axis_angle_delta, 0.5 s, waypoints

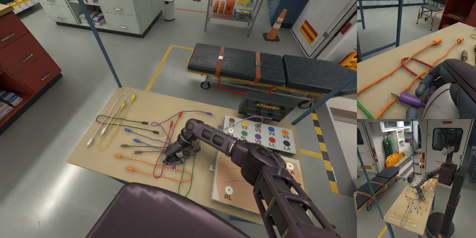R 253 143 850, -40 -29 -87, -58 81 0, 12, tips 14 21 90, 15 55 92, 5 37 62, -8 34 56, -18 33 50. Base. Head 31 57. Camera 111 34 1495, 47 28 -84, 51 -86 0

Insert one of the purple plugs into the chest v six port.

position: 0.0 0.1 -0.1; gripper: 0.1; thumb: 0.0 0.6 0.0; index: 0.0 -0.9 0.0; middle: 0.0 0.0 0.0; ring: 0.0 0.0 -0.1; little: 0.0 0.0 0.0
base: 0.0 0.0 0.0
